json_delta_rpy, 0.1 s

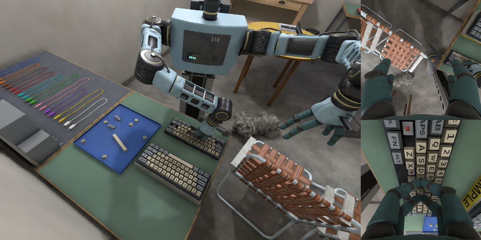R 380 40 48, -9 -24 -97, 94 -35 0, 0, tips 18 -7 131, 19 6 131, -19 5 131, -19 -6 131. L 497 341 298, 0 0 -100, 0 -100 0, 112, tips 19 66 131, 19 -66 131, -19 -66 131, -19 66 131. Base. Camera 834 -35 688, -64 -4 -77, -13 99 6

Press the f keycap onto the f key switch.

{"right": {"position": {"x": -0.3, "y": -0.7, "z": -3.5}}}
